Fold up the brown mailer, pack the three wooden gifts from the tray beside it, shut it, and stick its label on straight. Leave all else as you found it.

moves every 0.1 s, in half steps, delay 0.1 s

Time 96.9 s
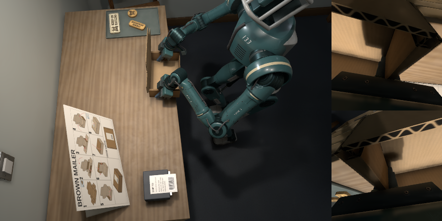C566 R489801470453588500500500400009e548790526 L488801412451587500500500400009e561784361

R500502500e475462538
Re481470528
R500502500
hold
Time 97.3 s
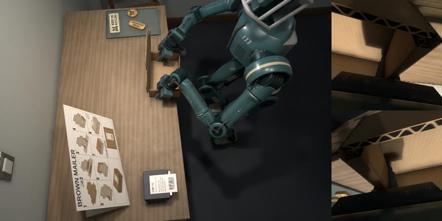C566 R489801470453588501500501400009e543782532 L487801411451587500500500400009e561784361

hold
B502498504
B506492515
B512484530
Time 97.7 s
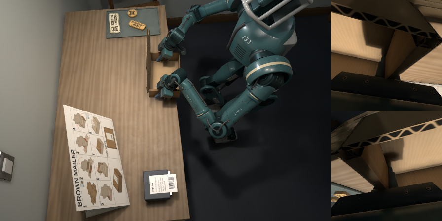C566 R489801469453588500501501400009e542782533 L487801411451587499501500400009e561784361

B518477543
B522473552
B523472553
B522473551
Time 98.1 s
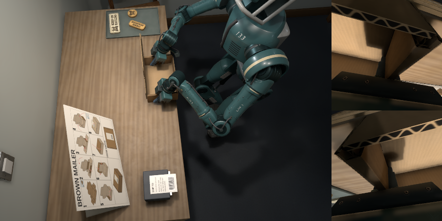C566 R478801461454588494514501401009e525782532 L485801403452587493515500401009e565784364

B518478542
B512485529
B506494513
hold
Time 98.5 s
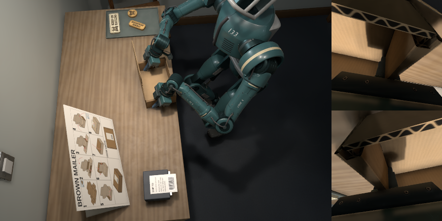C566 R470801454455588489526501403009e507782528 L484801397453587487526500403009e568784367

hold
hold
hold
hold
R476500502500496500500 L483500505500496500500
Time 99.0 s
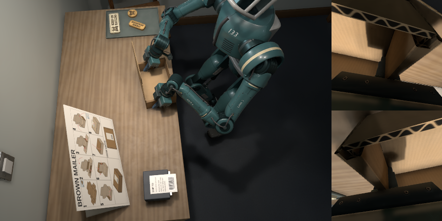C566 R471801453455589489526501403009e506782528 L484801396453587487526500403009e568784367

R451500506500492500500 L467500509500492500500
R442500507500490500500 L461500514500490500500
R445502506500490500500 L464500512502490501500
R445502506500490500500 L462500512502490501500
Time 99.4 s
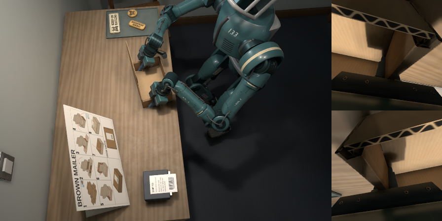C566 R462801454456589487530501405009e504780529 L478801398454588485531499405009e563783370

R447502506499490502517 L462498512502490501517
R469502504 L478498507
R489502500
L500502500
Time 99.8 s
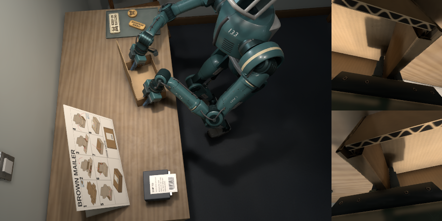C566 R452801455457589484536501407019e502777530 L471801400455587482537500407021e557781375

R502498501 L502494501500500500500
R517464506499502504500 L518460504499502504500
R535426510498502506500 L536422511497504508500
R544408514497504508500 L543404509
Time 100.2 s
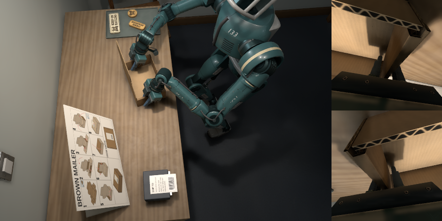C566 R453798456456588484536501407026e502776530 L473797401454587482536500407026e557781375

R541414517496508505503 L539406504503500503503e484470486
R525448520491520497500 L530430494516496497500e488464474
R511482523485532488507e498492512 L521454484527490491500e493462468
R499498525482536485500e494482528 L513476481531488486500e500464466
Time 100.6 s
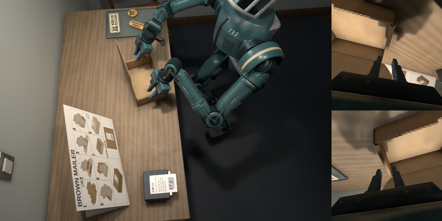C566 R461781460452586484528498404029e500773531 L481778401452587486536505407029e555775370

R494498528482538485504e494476534 L510484484531486484503e504464465
R494500530482538485500e497482531 L510488484531486484500e508466467
R494500530483536483504e500486530 L507490486531486486500e512470466
R490500533483536483500e501486532 L507492486533486486500e515470465
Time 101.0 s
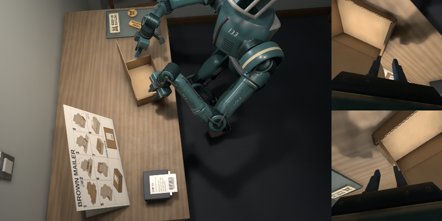C566 R461781466457589484499482402037e499769538 L484773398463593503547522414032e555767363

R488500534483536483504e502482535 L507492486531488486504e518472468
R489500536483536483500e506488532 L507492486531488486500e517472470
R488500538485536484504 L507494488531486486500e518474473
R485500541485536482500e508496526 L506494489531486484500e512486483
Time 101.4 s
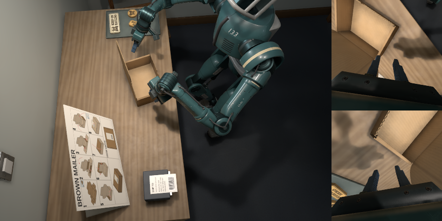C566 R459781473464592483469471409045e500766545 L485771394471593522558535427036e559761356

R483500547486536480504e507482534 L506492489531488484503
R478502554489534479500e508482537 L504490489531488486500
R471502562490534480504 L503490491531486486500
R465506568489536477500 L503490492531486486500
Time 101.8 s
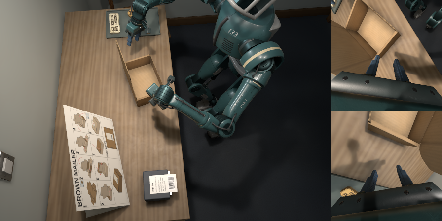C566 R455781484473595482442469425054e502764552 L487769392479588542570543443039e561759353

R458510574489536477504 L502488494531488484500e505500498
R452512578489532477500 L501484496531490484500e501496496
R447512581489532477503 L499478496531488484500
R445514580489532477500 L496476499531488486500
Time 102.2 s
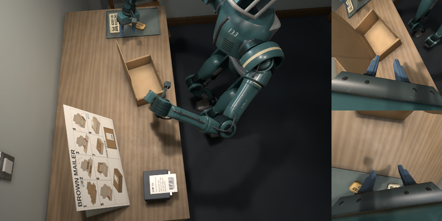C566 R444783502487597478417477449064e504762558 L487766390485577562581546464039e562760353

R445514582489530477503 L492474497531488486500
R445516580491528478500 L489476496531488486500
R445514576493526478500 L484476496529486485500
R450514567492524480500 L482478496526488486500
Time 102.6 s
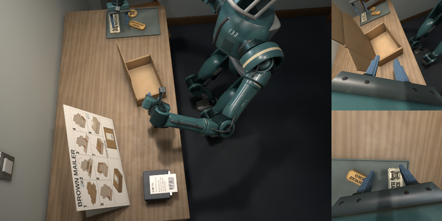C566 R434785518497596473406488469068e502759557 L486761390486564576588543480039e560760354

R457512559493520483500 L484480496525490490500
R465510549496516488500 L485480495525490490500
R480506525500508494503 L479478493526488486500
R494502506 L475474493529486485500
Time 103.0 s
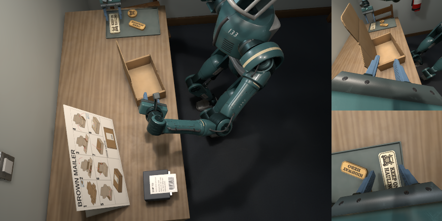C566 R424787532505594466401500485068e495750549 L482757389484549586593537496039e558760356

L474472495530486487500
L472472494530486487500
L470472494531486486500
L470472494533484486500
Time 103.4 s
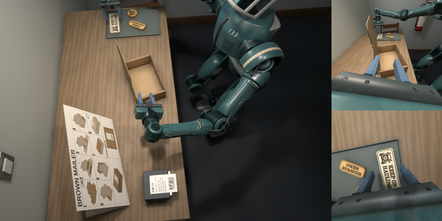C566 R424788532505594467401501485071e495749548 L476751388479530593596525513039e555760359

L470472495533484486500
L470472495531486486500
L467470497531486486500
L471474498526488486500
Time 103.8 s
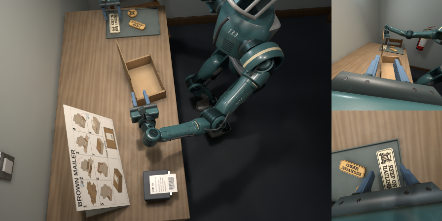C566 R423788532505594467401501485071e495749548 L470745386471510595595509528039e552761361

L484486498515494493500
hold
hold
R508534503498502499500
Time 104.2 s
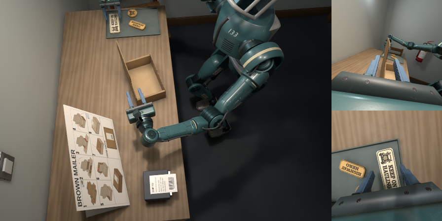C566 R423788532505594467401501485071e495749548 L466741386466500594594499534039e551761363

R515566505498506499500
R511566504
R504544501499500502492
R501530498502500501500
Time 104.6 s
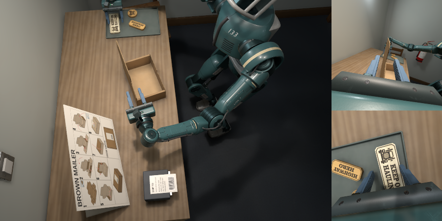C566 R425797533504594466401500488070e498755551 L466741386466500594594500534039e551761363

R499530497501500496492
R504528499501500492492
R504528499 L496502501
R509528499503498491492
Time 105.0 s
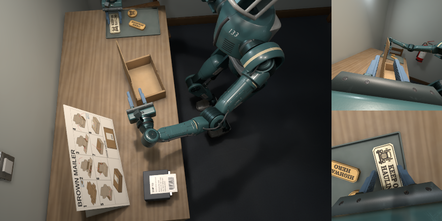C566 R424798533500594466401496488056e498756551 L466741386466500594594500534039e551761363

R509528499
R509528499502500490494
hold
R506526500
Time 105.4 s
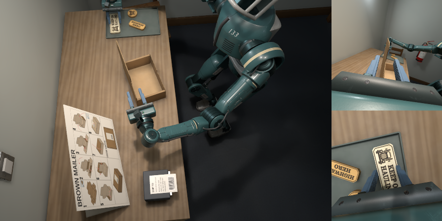C566 R424797533501594466401496488050e498756551 L466741386466500594594500534039e551761363

R506512500
R504496499503500492510
R503492499
R501488498501500498523
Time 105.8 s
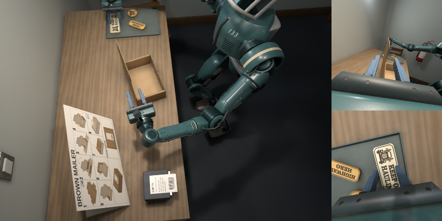C566 R425797533503594467401499488054e497755551 L465741386466500594594499534039e551761363

R503486499
R502490501
R500496500
hold
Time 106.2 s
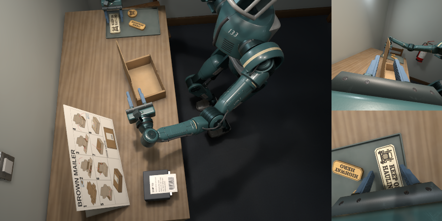C566 R425795533504594467401500488072e497755551 L466741386466500594594500534039e551761363

hold
R496508499
R492518499
R494524500
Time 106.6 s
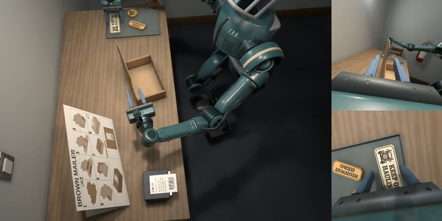C566 R425795533504594467401500488072e497754550 L466741386466500594594500534039e551761363

R498522499
R500514500
R500506500501500498492
hold
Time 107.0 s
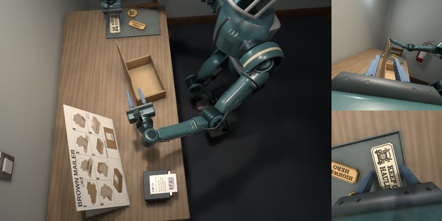C566 R424799533504594467401500488072e496755549 L466741386466500594594500534039e551761363

R498498499
R496498499499500502492
R496500499
R497502501500500500492
